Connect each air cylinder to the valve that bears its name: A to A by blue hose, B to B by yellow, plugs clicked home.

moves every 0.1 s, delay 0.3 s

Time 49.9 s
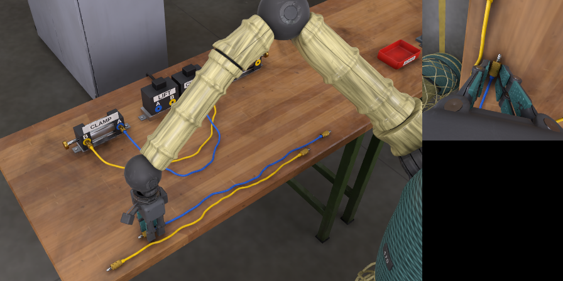C546 R456765423500600500442499582024e536638479

hold
hold
R501498500500501499500
R501494500500502499500
R501487504500505500500e506495505
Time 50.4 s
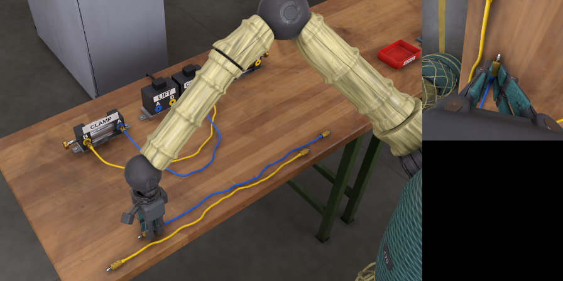C546 R456765423499600500442499582014e536638479

R501482509500508501500
R503478517500512500500
R504478525500516499500
R505480536500520500500
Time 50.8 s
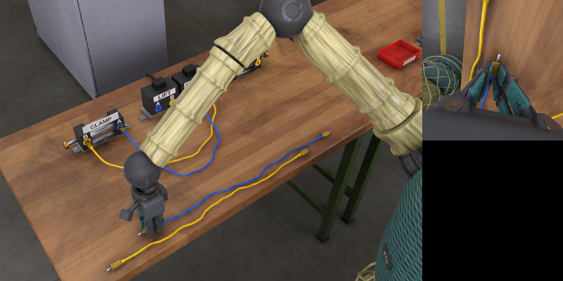C546 R457763424500600500446500584014e538637480

R507484546501523500500e523486519
R508489554501525500500
R509494558500526499500
R509498560500526499500
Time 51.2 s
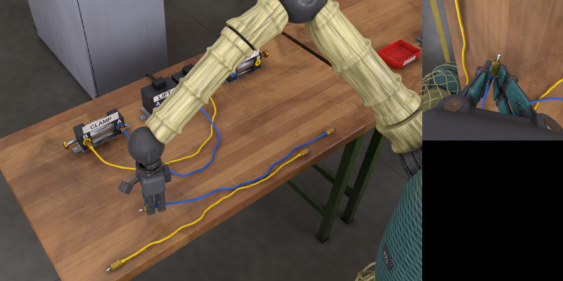C546 R459753437500600500470500596014e545630485

R509500561501526500500e519494520
R509500562501527500500e518495519
R509500562501527500500e517496517
R508501561501526499500e515498515
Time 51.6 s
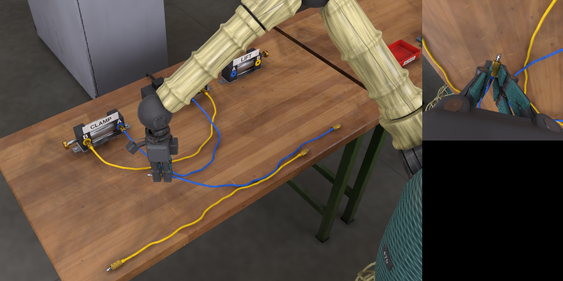C546 R463751462500600499509501600014e555626494

R507502560501526499500e513500514
R505504559501525500500e509502513
R502505556501523500500e504504512
R498506550501521500500e499507510
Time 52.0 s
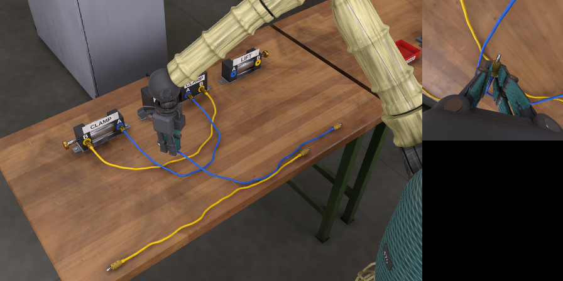C546 R467751489500600499547501588014e563625503

R494508542501517500500e495510508
R493508532501512500500
R493507523501509500500
R494504514501505500500
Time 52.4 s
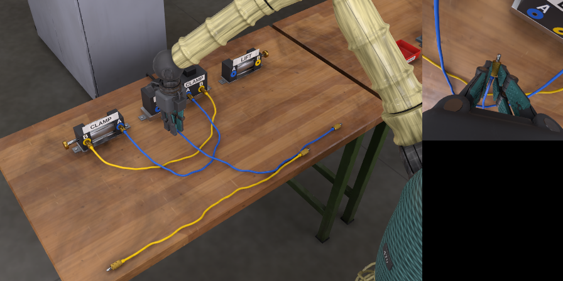C546 R467754512500600499573500568014e566627509

R495502507500502500500
R498501502500501500500
R499500500
hold
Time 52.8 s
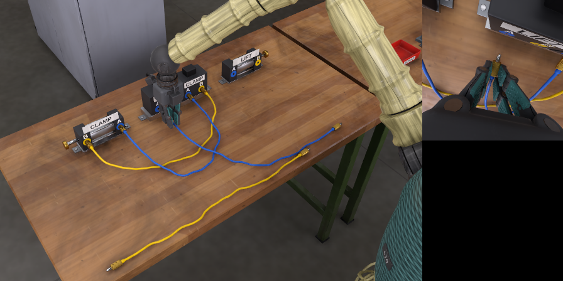C546 R464757522501600500581500559014e563630511

hold
hold
hold
R498499502
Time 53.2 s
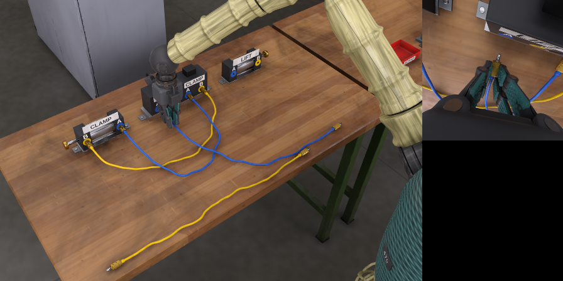C546 R464757522501600500581500559014e562631511

R496499505
R494499508
R493499509
R493499508
R494499507
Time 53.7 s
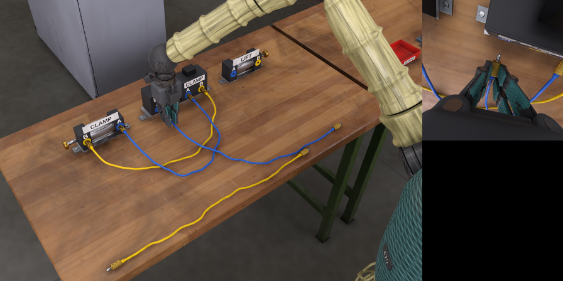C546 R463757524501600500581500559014e562632511

R495500507
R496500506
R497499504
R497498503
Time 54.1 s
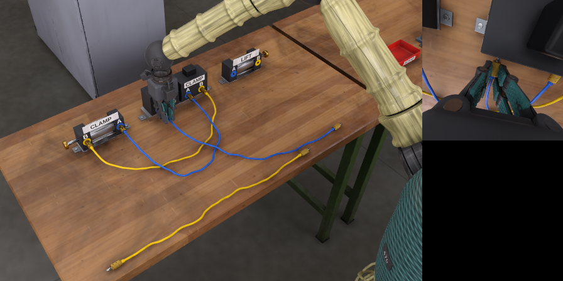C546 R460757527501600500581500559014e560634512

R497499502
hold
hold
R496499505
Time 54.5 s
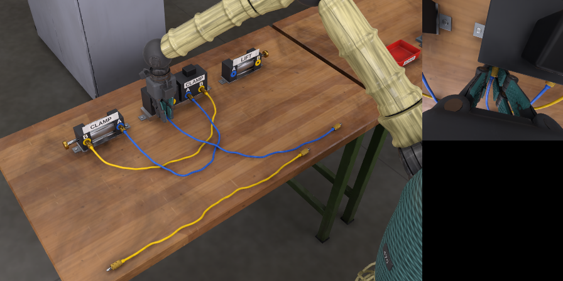C546 R459757529501600499581499559014e559636513

R494500509
R492500510
R492500510
R491500511e499505504
R491500512
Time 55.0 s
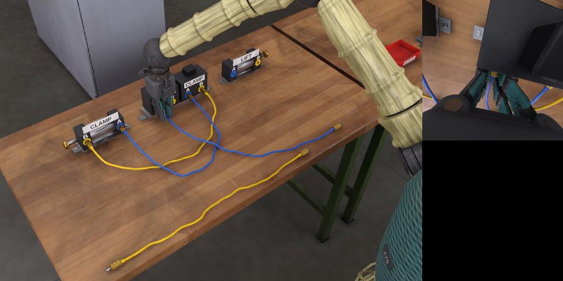C546 R458757530502600499581499559014e559637514

hold
hold
hold
hold
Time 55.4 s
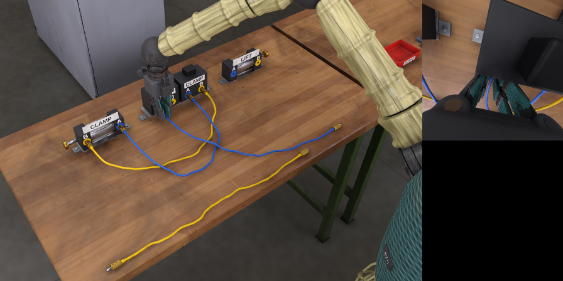C546 R457757531502600498581499559014e558639515

R497500504502500502500
R499500501502500502511
R500499500
R501499497
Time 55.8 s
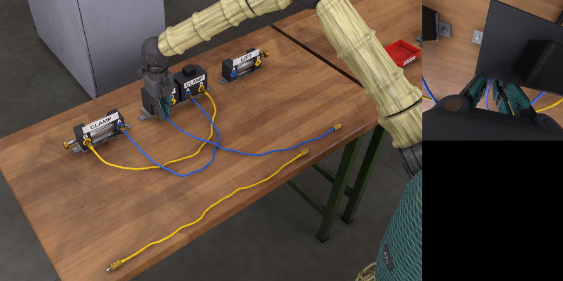C546 R457757531502600499581499559014e558639515

R504500493
R508499489
R510499487
R510499487
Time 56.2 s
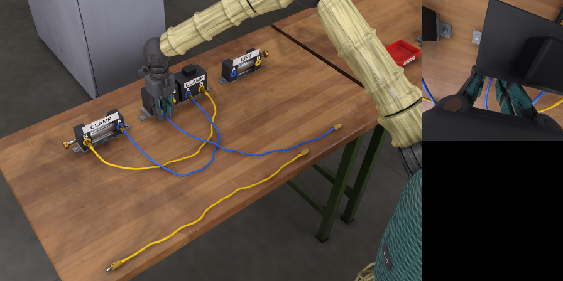C546 R457757531500600500581500559025e559637514

R507499490
R505499494
R502500496
hold
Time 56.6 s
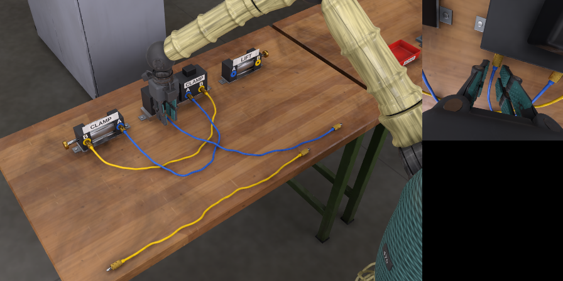C546 R461757526500600500581500559025e561634512

hold
R500499500500500500484
hold
hold
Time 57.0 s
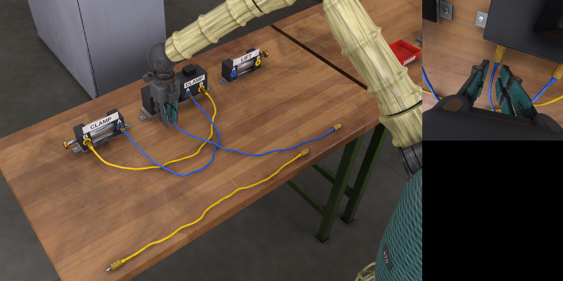C546 R462757525500600500581500559025e561633511

R501500499500500500497
hold
hold
hold
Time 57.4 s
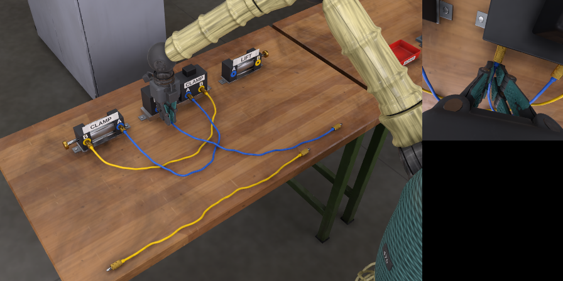C546 R462757525500600500581500559008e561633512

hold
R498499503
R495499506
R493500509
R491500512
R491500512
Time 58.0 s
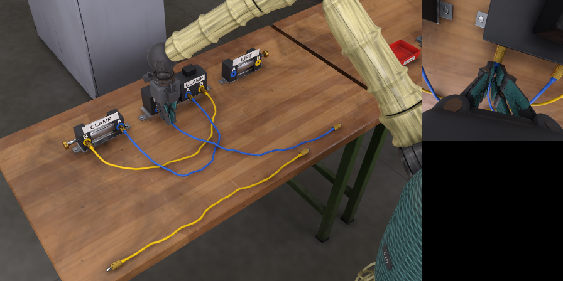C546 R462757525500600500581500559007e561633512

R491499512
hold
hold
R495500507
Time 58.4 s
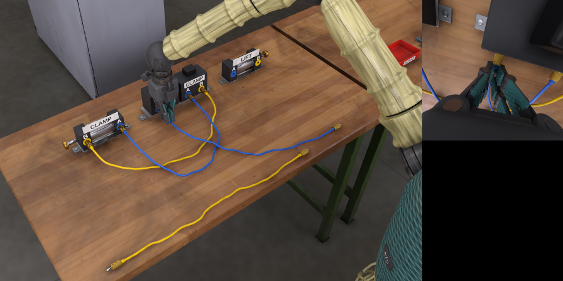C546 R461757526502600499581499559007e560635513

R499500502
R500499500
R502499499e504497500
R502499499
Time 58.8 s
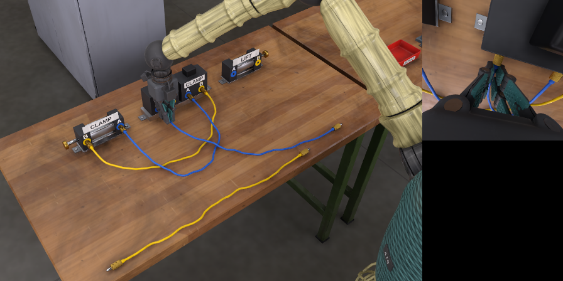C546 R461757526502600498581499559007e560635513

hold
hold
R501498499500500500525
R500498500
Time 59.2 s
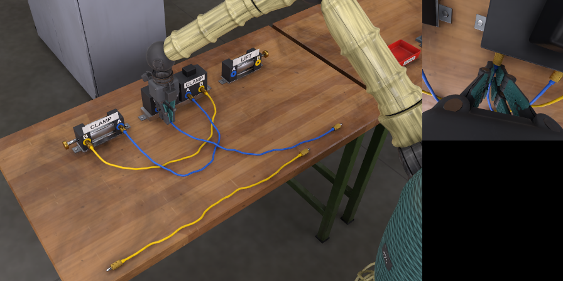C546 R461757526500600500581500559007e561634513

R501496499
R502495498
R506491495500502500500
R512488491500504500518
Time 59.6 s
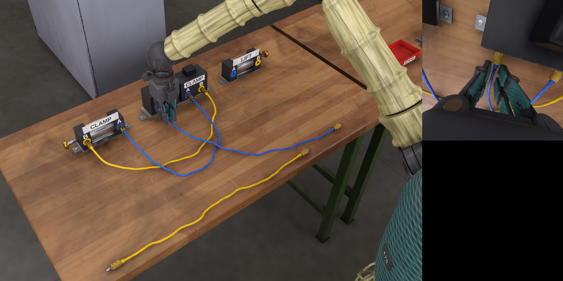C546 R461757526500600500581500559017e561634513

R520485486501506500500
R527485482501509500500
R535487477500514500500
R543490473500517499500e526469480
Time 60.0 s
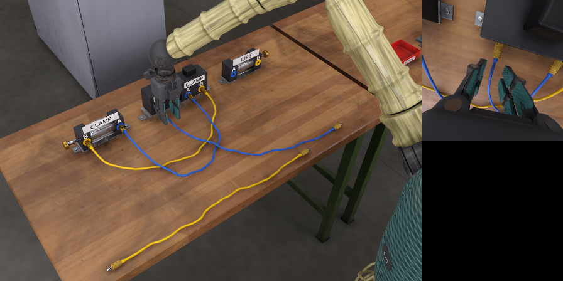C546 R464754524500600500582500557044e564630511

R549493471500520499500
R553496469500522499500
R555498468500523499500
R556499467500523499500e527471465
